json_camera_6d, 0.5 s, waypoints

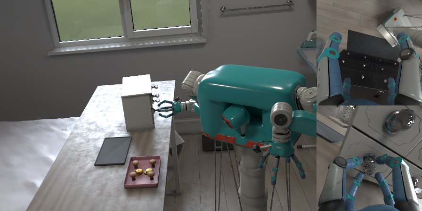R 11 26 2336, -99 13 -3, -5 -16 99, 39, tips 0 -26 123, 26 0 123, 0 26 123, -26 0 123. L 424 224 1331, 13 91 40, -81 -14 57, 126, tips 0 73 123, 73 0 123, 0 -73 123, -73 0 123. Base. Camera 1065, -11 -91 -41
{"right": {"position": [0.011, 0.026, 2.336], "rotation": [-0.123, -0.979, -0.164, -0.049, -0.159, 0.986], "gripper": 0.039, "thumb": [0.000, -0.026, 0.123], "index": [0.026, 0.000, 0.123], "middle": [0.000, 0.026, 0.123], "ring": [-0.026, 0.000, 0.123]}, "left": {"position": [0.424, 0.224, 1.331], "rotation": [-0.573, 0.398, -0.717, -0.810, -0.140, 0.569], "gripper": 0.126, "thumb": [0.000, 0.073, 0.123], "index": [0.073, 0.000, 0.123], "middle": [0.000, -0.073, 0.123], "ring": [-0.073, 0.000, 0.123]}, "base": [0.000, 0.000, 0.000]}

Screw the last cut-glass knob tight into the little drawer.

{"right": {"position": [0.044, 0.017, 2.334], "rotation": [-0.123, -0.979, -0.164, -0.048, -0.159, 0.986], "gripper": 0.046, "thumb": [0.000, -0.029, 0.123], "index": [0.030, 0.000, 0.123], "middle": [0.000, 0.030, 0.123], "ring": [-0.030, 0.000, 0.123]}, "left": {"position": [0.424, 0.224, 1.331], "rotation": [-0.573, 0.398, -0.716, -0.810, -0.140, 0.569], "gripper": 0.126, "thumb": [0.000, 0.073, 0.123], "index": [0.073, 0.000, 0.123], "middle": [0.000, -0.073, 0.123], "ring": [-0.073, 0.000, 0.123]}, "base": [0.000, 0.000, 0.000]}
